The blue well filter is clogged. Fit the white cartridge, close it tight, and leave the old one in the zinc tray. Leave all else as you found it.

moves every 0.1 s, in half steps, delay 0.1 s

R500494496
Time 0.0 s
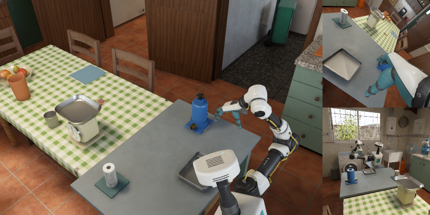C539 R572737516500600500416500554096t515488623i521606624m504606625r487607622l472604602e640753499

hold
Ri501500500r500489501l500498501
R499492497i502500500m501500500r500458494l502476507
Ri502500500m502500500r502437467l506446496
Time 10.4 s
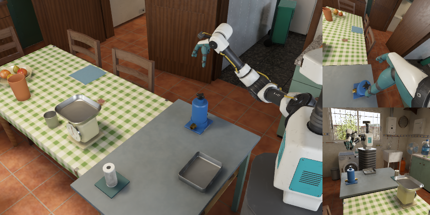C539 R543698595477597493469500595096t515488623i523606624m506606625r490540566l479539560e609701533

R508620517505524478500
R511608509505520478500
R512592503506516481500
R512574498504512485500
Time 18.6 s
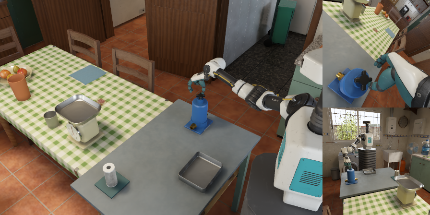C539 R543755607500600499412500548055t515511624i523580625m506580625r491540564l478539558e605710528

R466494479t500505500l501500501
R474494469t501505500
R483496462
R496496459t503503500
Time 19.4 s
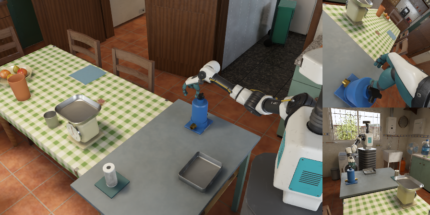C539 R536754597500600500412500547047t514519624i523580625m506581625r490540566l479539559e608716524

R540498489t503494500
R538496503t501493500
R536494513t499494500
R528494525t497495500
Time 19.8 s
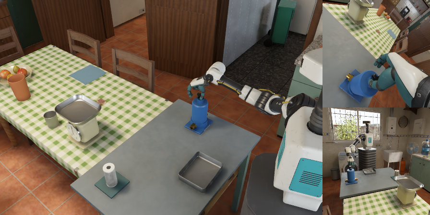C539 R543755595500600500412500548050t519516624i523580625m506581625r490540566l479539559e619717526

R522496531t496496500
R508496536t495497500
R498496536
R485494530t495500500
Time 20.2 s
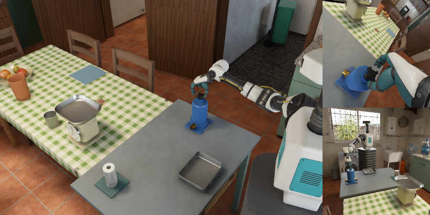C539 R547755600500600500412500548054t519511624i523580625m506581625r490540566l479539559e618714528

R475494524t496502500
R466496514t496504500
R462496501
R463496489t499506500
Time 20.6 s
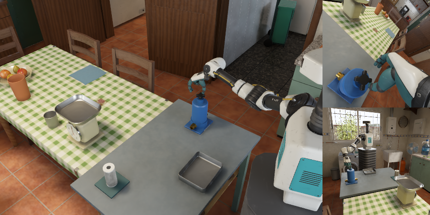C539 R543755607500600500412500548057t514508624i523580625m506581625r490540566l479539559e605710528

R467494480t501506501
R473494471t502507501
R482496462t503506500
R494498458t504505500
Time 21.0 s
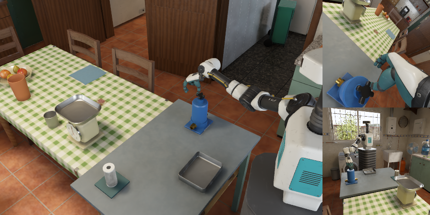C539 R537754605500600500412500547054t511511624i523580625m506581625r490540566l479539559e600710526

R505496457t505503500
R518496462t505500500
R529496469t505497500
R536496481t504495500
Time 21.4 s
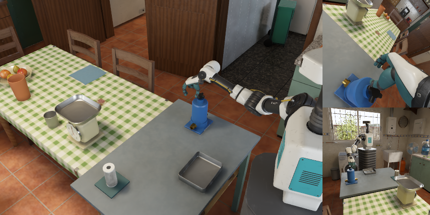C539 R536754597500600500412500547046t514519624i523580625m506581625r490540566l479539559e608716525

R541496491t502494500
R540496502t500493500
R536496513t499493500
R528496525t498494500
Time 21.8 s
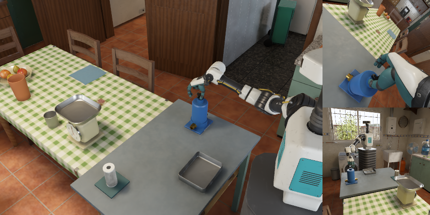C539 R543754595500600500412500548049t519516624i523580625m506581625r490540566l479539559e619716526

R522496531t497495500
R508494536t496497500
R496494535t495499500
R482496532t494501500
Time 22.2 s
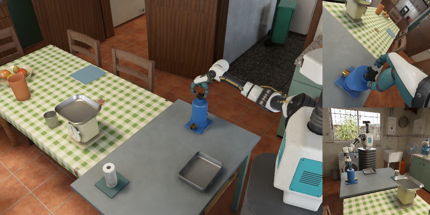C539 R548754601500600500412500548055t519510624i523580625m506581625r490540566l479539559e618714528

R475496524
R467496512t496504500
R462496501t498505500
R463496491t499506500
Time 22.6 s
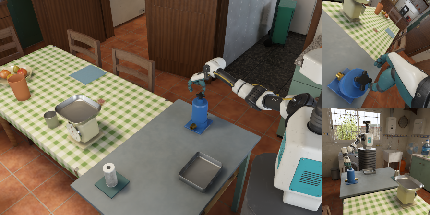C539 R543754607500600500412500548057t513508624i523580625m506581625r490540566l479539559e605710528

R466494479t501506500
R474494469t502506500
R483496462t503506500
R496496459t504505500
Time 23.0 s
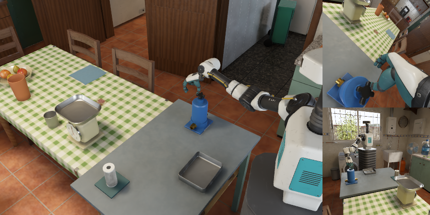C539 R536754604500600500412500547053t511512624i523580625m506581625r490540566l479539559e600710526

R507496457t505503500
R518496462t505500501
R529498469t505497501
R536496481t504495501
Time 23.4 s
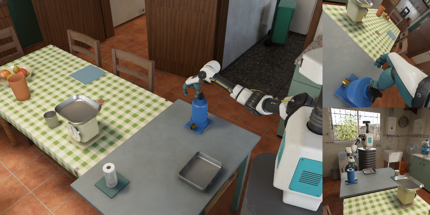C539 R536754597500600500412500547046t514519624i523580625m506581625r490540566l479539559e608716525

R541496491t502494500
R540496504t500494500
R536496513t499494500
R527496524t498494500
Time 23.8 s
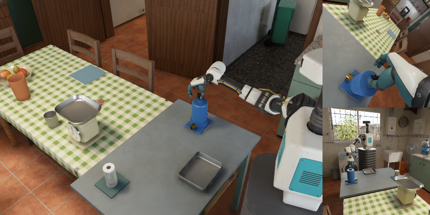C539 R543754595500600500412500548049t519516625i523580625m506581625r490540566l479539559e619716526

R520496530t497495500
R508494536t495496500
R496494535
R483496530t494500499
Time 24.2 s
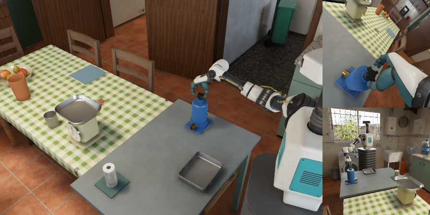C539 R547754601500600500412500548055t519510625i523580625m506581625r490540566l479539559e618714528

R477496523t495502499
R482496512t496504499
Rt498505500
Rt499506500
